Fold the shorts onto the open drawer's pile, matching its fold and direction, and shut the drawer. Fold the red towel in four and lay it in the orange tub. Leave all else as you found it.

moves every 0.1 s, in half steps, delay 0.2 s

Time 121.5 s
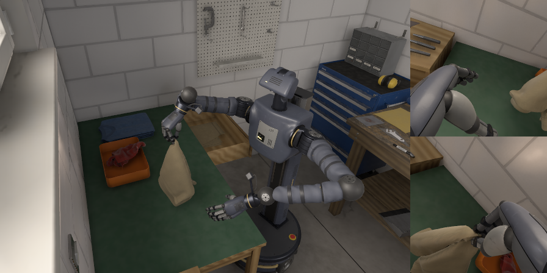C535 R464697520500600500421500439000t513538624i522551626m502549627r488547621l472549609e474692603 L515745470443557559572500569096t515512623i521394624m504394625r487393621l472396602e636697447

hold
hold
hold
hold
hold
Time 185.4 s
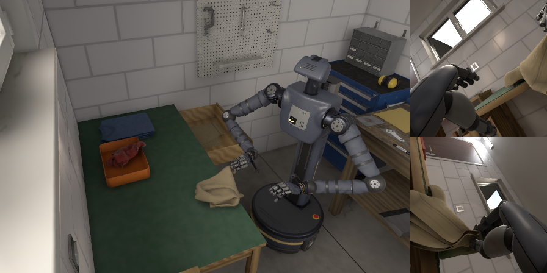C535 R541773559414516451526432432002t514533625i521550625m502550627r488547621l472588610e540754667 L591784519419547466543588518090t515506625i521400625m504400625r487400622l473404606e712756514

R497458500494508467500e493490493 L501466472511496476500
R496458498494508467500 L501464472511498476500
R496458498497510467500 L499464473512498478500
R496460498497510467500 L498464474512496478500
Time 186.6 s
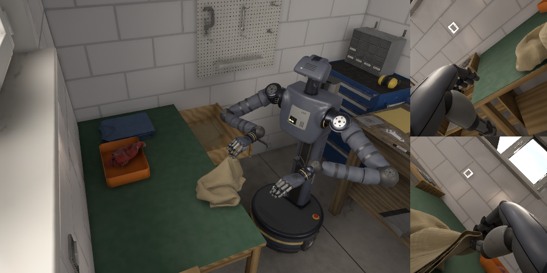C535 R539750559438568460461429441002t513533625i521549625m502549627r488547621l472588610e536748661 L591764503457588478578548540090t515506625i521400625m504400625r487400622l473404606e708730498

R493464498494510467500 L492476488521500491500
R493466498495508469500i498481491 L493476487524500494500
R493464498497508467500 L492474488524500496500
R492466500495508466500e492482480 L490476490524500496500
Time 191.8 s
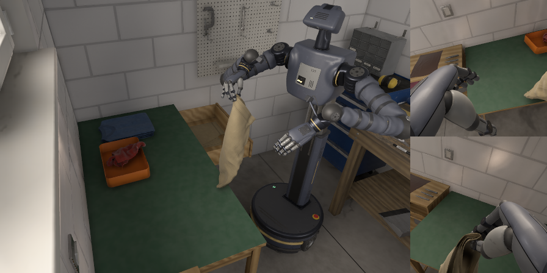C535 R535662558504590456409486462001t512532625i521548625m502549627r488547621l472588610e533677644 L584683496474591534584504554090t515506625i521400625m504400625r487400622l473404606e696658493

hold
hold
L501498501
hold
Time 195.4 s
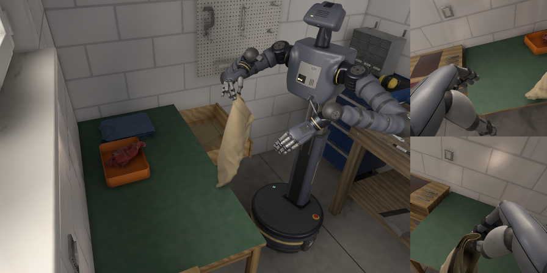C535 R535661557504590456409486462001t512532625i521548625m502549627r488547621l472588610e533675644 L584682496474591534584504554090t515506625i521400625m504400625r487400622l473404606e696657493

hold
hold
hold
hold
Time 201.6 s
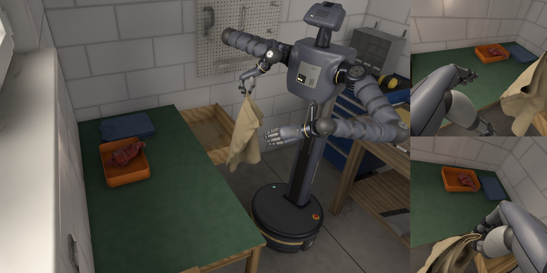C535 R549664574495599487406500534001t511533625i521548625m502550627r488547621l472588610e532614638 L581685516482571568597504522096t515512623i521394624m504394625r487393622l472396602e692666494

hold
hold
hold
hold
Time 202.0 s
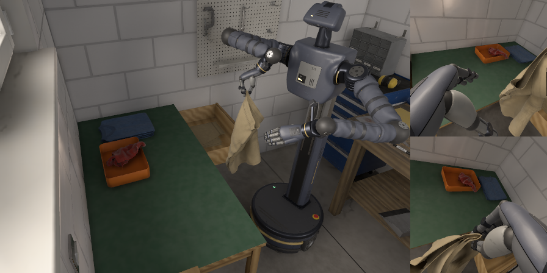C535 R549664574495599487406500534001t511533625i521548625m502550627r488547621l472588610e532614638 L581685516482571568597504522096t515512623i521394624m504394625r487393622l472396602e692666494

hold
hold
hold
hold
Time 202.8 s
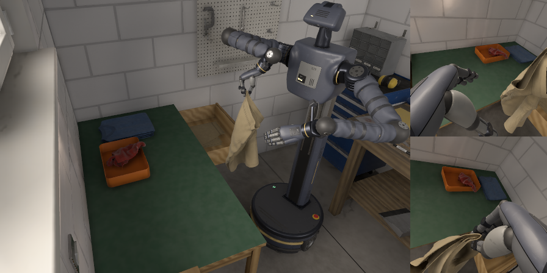C535 R549664574495599487406500534001t511533625i521548625m502550627r488547621l472588610e532614638 L581685516482571569597504522096t515512623i521394624m504394625r487393622l472396602e692666494

hold
hold
hold
hold
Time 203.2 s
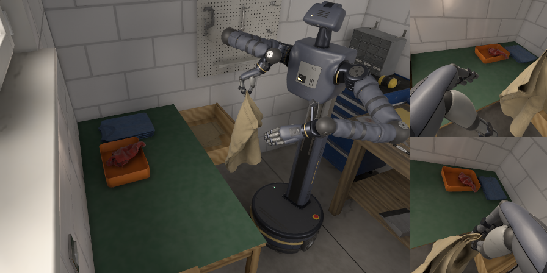C535 R549664574495599487406500534001t511533625i521548625m502550627r488547621l472588610e532614638 L581685516482571569597504522096t515512623i521394624m504394625r487393622l472396602e692666494

hold
hold
hold
hold
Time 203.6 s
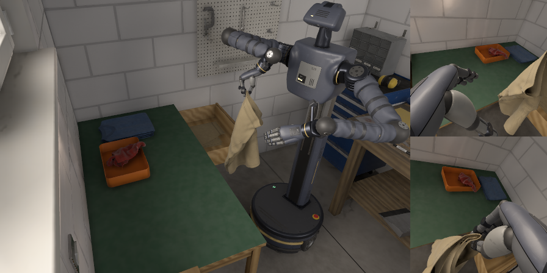C535 R549664574495599487406500534001t511533625i521548625m502550627r488547621l472588610e532614638 L581685516482571569597504522096t515512623i521394624m504394625r487393622l472396602e692666494

hold
hold
hold
hold
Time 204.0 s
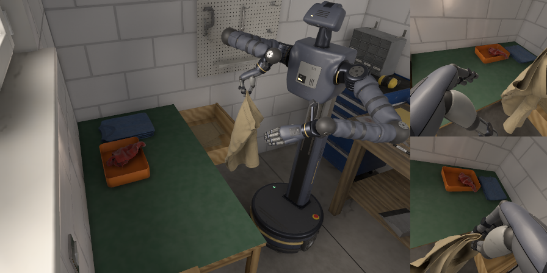C535 R549664574495599487406500534001t511533625i521548625m502550627r488547621l472588610e532614638 L581685516482571569597504522096t515512623i521394624m504394625r487393622l472396602e692666494

hold
hold
hold
hold
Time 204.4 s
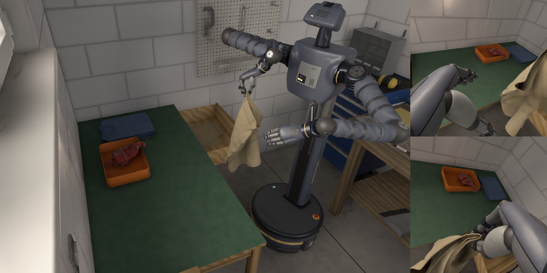C535 R549664574495599487406500534001t511533625i521548625m502550627r488547621l472588610e532614638 L581685516482571569597504522096t515512623i521394624m504394625r487393622l472396602e692666494

hold
hold
hold
hold
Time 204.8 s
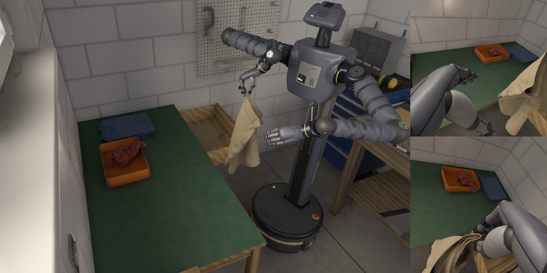C535 R549664574495599487406500534001t511533625i521548625m502550627r488547621l472588610e532614638 L581685516482571569597504522096t515512623i521394624m504394625r487393622l472396602e692666494

hold
hold
hold
hold
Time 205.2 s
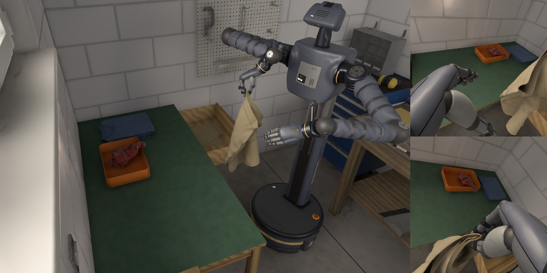C535 R549664574495599487406500534001t511533625i521548625m502550627r488547621l472588610e532614638 L581685516482571569597504522096t515512623i521394624m504394625r487393622l472396602e692666494

hold
hold
hold
hold
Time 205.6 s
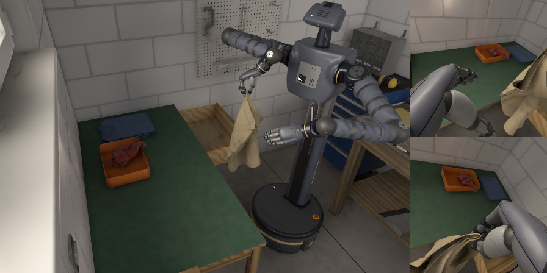C535 R549664574495599487406500534001t511533625i521548625m502550627r488547621l472588610e532614638 L581685516482571569597504522096t515512623i521394624m504394625r487393622l472396602e692666494

hold
hold
hold
hold
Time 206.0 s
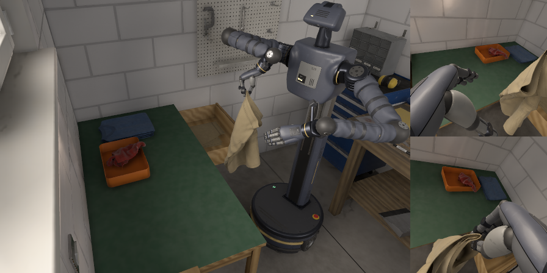C535 R549664574495599487406500534001t511533625i521548625m502550627r488547621l472588610e532614638 L581685516482571569597504522096t515512623i521394624m504394625r487393622l472396602e692666494

hold
hold
hold
hold
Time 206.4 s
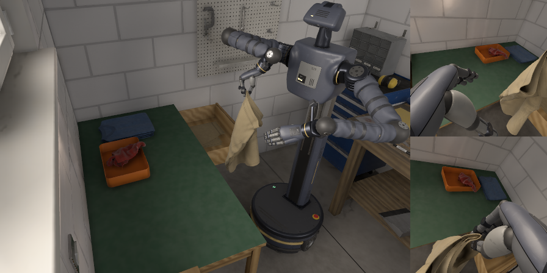C535 R549664574495599487406500534001t511533625i521548625m502550627r488547621l472588610e532614638 L581685516482571569597504522096t515512623i521394624m504394625r487393622l472396602e692666494

hold
hold
hold
hold
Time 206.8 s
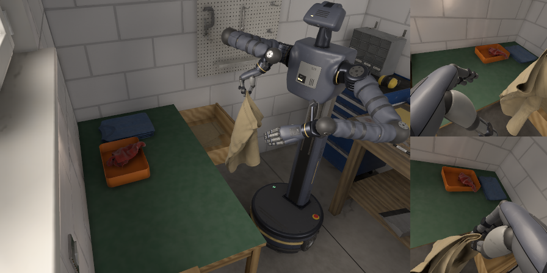C535 R549664574495599487406500534001t511533625i521548625m502550627r488547621l472588610e532614638 L581685516482571569597504522096t515512623i521394624m504394625r487393622l472396602e692666494

hold
hold
hold
hold
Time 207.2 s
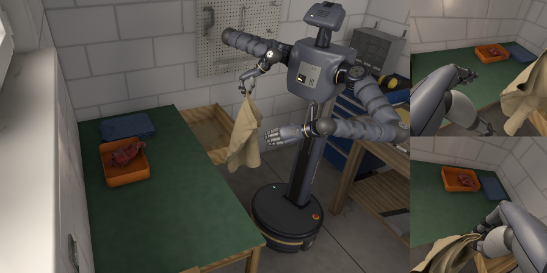C535 R549664574495599487406500534001t511533625i521548625m502550627r488547621l472588610e532614638 L581685516482571569597504522096t515512623i521394624m504394625r487393622l472396602e692666494

hold
hold
hold
hold
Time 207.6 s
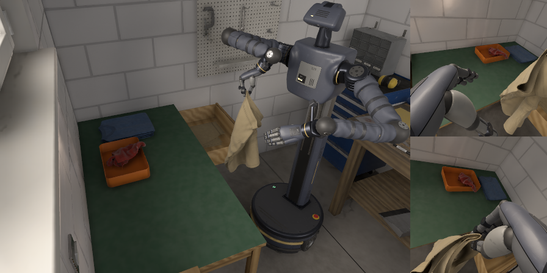C535 R549664574495599487406500534001t511533625i521548625m502550627r488547621l472588610e532614638 L581685516482571569597504522096t515512623i521394624m504394625r487393622l472396602e692666494

hold
hold
hold
hold
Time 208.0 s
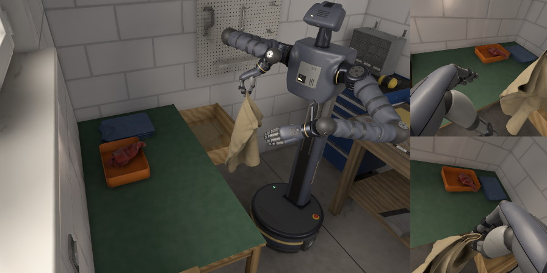C535 R549664574495599487406500534001t511533625i521548625m502550627r488547621l472588610e532614638 L581685516482571569597504522096t515512623i521394624m504394625r487393622l472396602e692666494

hold
hold
hold
hold
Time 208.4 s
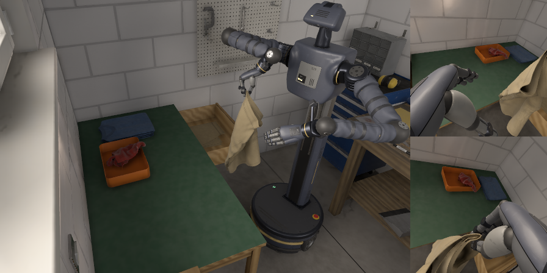C535 R549664574495599487406500534001t511533625i521548625m502550627r488547621l472588610e532614638 L581685516482571569597504522096t515512623i521394624m504394625r487393622l472396602e692666494

hold
hold
hold
hold
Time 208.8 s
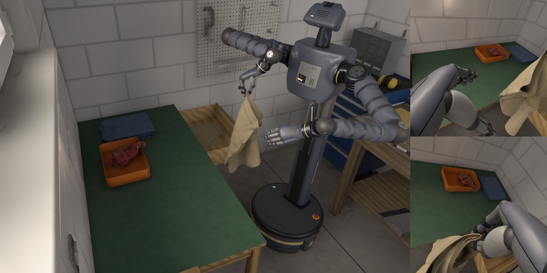C535 R549664574495599487406500534001t511533625i521548625m502550627r488547621l472588610e532614638 L581685516482571569597504522096t515512623i521394624m504394625r487393622l472396602e692666494

hold
hold
hold
hold
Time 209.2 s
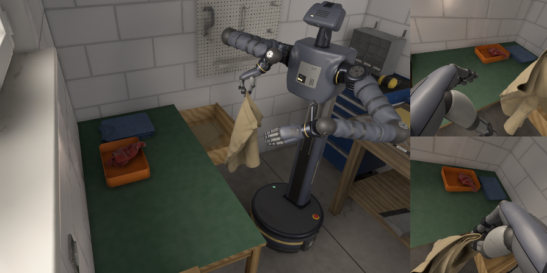C535 R549664574495599487406500534001t511533625i521548625m502550627r488547621l472588610e532614638 L581685516482571569597504522096t515512623i521394624m504394625r487393622l472396602e692666494

hold
hold
hold
hold
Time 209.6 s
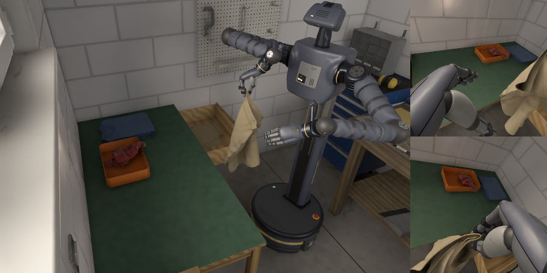C535 R549664574495599487406500534001t511533625i521548625m502550627r488547621l472588610e532614638 L581685516482571569597504522096t515512623i521394624m504394625r487393622l472396602e692666494

hold
hold
hold
hold
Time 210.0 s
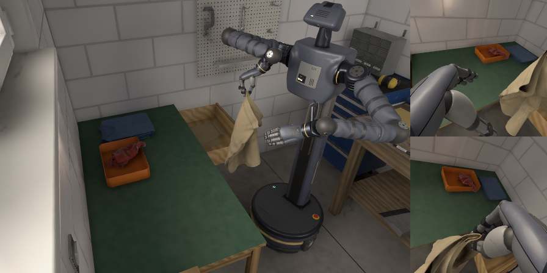C535 R549664574495599487406500534001t511533625i521548625m502550627r488547621l472588610e532614638 L581685516482571569597504522096t515512623i521394624m504394625r487393622l472396602e692666494

hold
hold
Lt501503499i500495498m500498499
Lt499511495i500488494m500492495r500496498l500498499
Lt499517490i500480487m500488492r500489494l500493495
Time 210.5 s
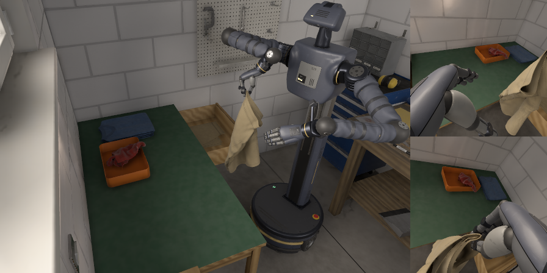C535 R549664574495599487406500534001t511533625i521548625m502550627r488547621l472588610e532614638 L581685516482571569597504522096t515512623i521394624m504394625r487393622l472396602e692666494

Lt501520486i500481485m500481486r500480486l498485488
Lt499514488m500486489r501484488l498483485
Lt498508492i500493492m500490492r501491492
Lm500494496r500493494
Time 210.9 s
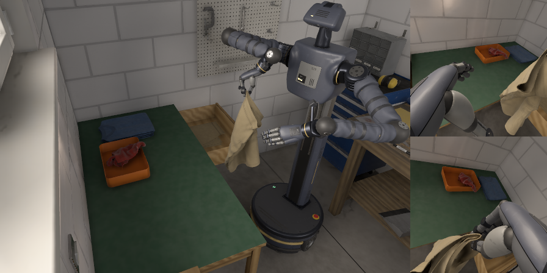C535 R549664574495599487406500534001t511533625i521548625m502550627r488547621l472588610e532614638 L581685516482571569597504522096t515531612i521375612m504378615r487379613l471386596e692666494

Lt500501499i500498499l499496495
Lt502500499
R500498500 L499500501r500499499
R496498498e503490503 L498500504500496500500
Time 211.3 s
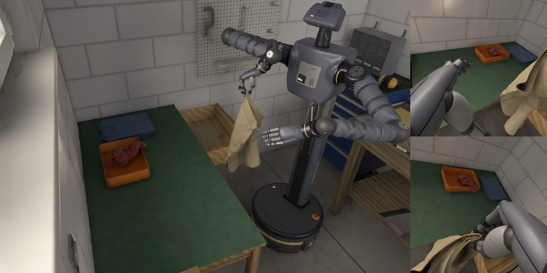C535 R549664574495599487406500534001t511533625i521548625m502550627r488547621l472588610e532614638 L581685516482571569597504522096t513536607i521370607m504370609r487370605l469376585e692666494

R490498495e505482506 L496500507503492500500
R486498494e505482506 L493500510504486502500
R480498491e505480506 L488498514506480503500
R478498488e508474506 L485498517506476503500
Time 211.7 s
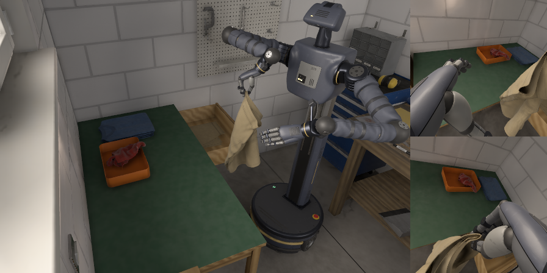C535 R548665573495599487406500534001t511533625i521548625m502550627r488547621l472588610e533613639 L580685517479570569597503526096t515536606i521370607m504370609r487369604l469375584e693666494

R474498486e511472506 L482498519507474502500
R472498485e513472505 L482500522508470503500
R469496485e514472503 L482498525510468505500
R472496485e514472500 L481500526510468505500
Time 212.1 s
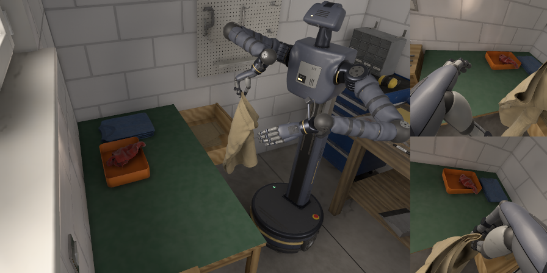C535 R542665571495599487406500534001t511533625i521548625m502550627r488547621l472588610e534608640 L576684521466566567590503543096t515536606i521370607m504370609r487369604l469375584e694665494

R474498486e510482499 L478498529508468503500
R474498486e503494497 L476498530508468503500
R472498488e499502499 L478500529510466505500
R475498488 L478500529510466505500
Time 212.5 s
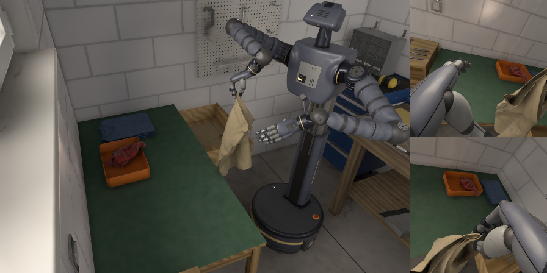C535 R536664567495599487406500534001t511533625i521548625m502550627r488547621l472588610e537603640 L571684526449561561578502563096t515536606i521370607m504370609r487369604l469375584e694667495

R476498489 L476500530508470506500
R479498489 L476500530505474506500
R480498491 L476500530505476506500
R480498491 L476500530504478507500
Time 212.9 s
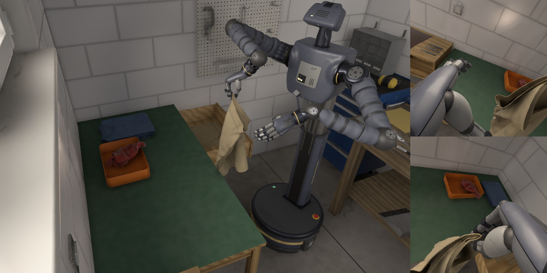C535 R531664565496599487406500534001t511533625i521548625m502550627r488547621l472588610e537603639 L566684532434555551561500579096t515536606i521370607m504370609r487369604l469375584e687678498

R483498491 L476500530504480507500
R485498492 L479502531503482506500
R489498494 L482502528501484504500e457532527
R492498494 L484502524501486504500e461524523
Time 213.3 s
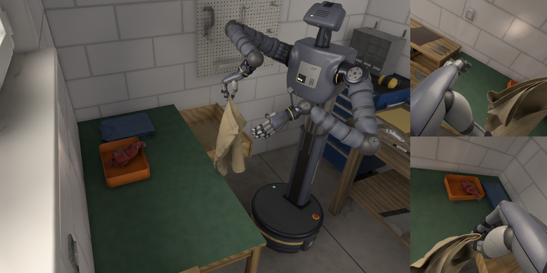C535 R527664562495599487406500534001t511533625i521548625m502550627r488547621l472588610e536605638 L560684538424550541548500588096t515536606i521370607m504370609r487369604l469375584e677689504

R494498497 L488498517503490503500
R496498498 L493500513501492501500
hold
L500500503
